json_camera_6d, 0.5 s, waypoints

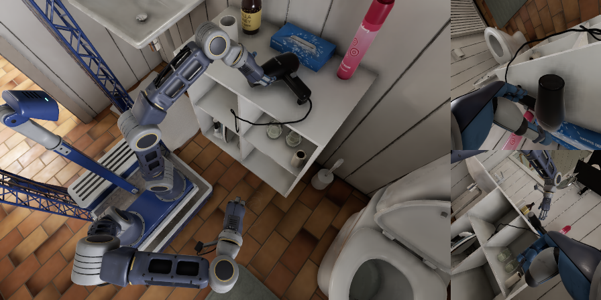R 31 171 719, 19 -15 97, 14 -97 -18, 0, tips 18 37 68, 15 40 104, 5 37 63, -9 34 56. L 114 -262 722, 55 -44 71, -48 -86 -16, 80, tips 13 7 104, 17 -84 106, 3 -87 105, -10 -87 103. Camera 1484, -8 -42 -90
{"right": {"position": [0.031, 0.171, 0.719], "rotation": [-0.973, -0.166, 0.160, 0.137, -0.975, -0.178], "gripper": 0.000, "thumb": [0.018, 0.037, 0.068], "index": [0.015, 0.040, 0.104], "middle": [0.005, 0.037, 0.063], "ring": [-0.009, 0.034, 0.056]}, "left": {"position": [0.114, -0.262, 0.722], "rotation": [-0.678, 0.252, 0.691, -0.482, -0.861, -0.160], "gripper": 0.080, "thumb": [0.013, 0.007, 0.104], "index": [0.017, -0.084, 0.106], "middle": [0.003, -0.087, 0.105], "ring": [-0.010, -0.087, 0.103]}}

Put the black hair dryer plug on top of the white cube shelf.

{"right": {"position": [0.031, 0.171, 0.719], "rotation": [-0.973, -0.166, 0.160, 0.137, -0.975, -0.178], "gripper": 0.000, "thumb": [0.018, 0.037, 0.067], "index": [0.014, 0.040, 0.104], "middle": [0.005, 0.036, 0.063], "ring": [-0.009, 0.034, 0.056]}, "left": {"position": [-0.033, -0.299, 0.751], "rotation": [-0.668, 0.293, 0.685, -0.510, -0.850, -0.134], "gripper": 0.081, "thumb": [0.013, 0.008, 0.104], "index": [0.017, -0.087, 0.105], "middle": [0.003, -0.087, 0.105], "ring": [-0.010, -0.087, 0.102]}}
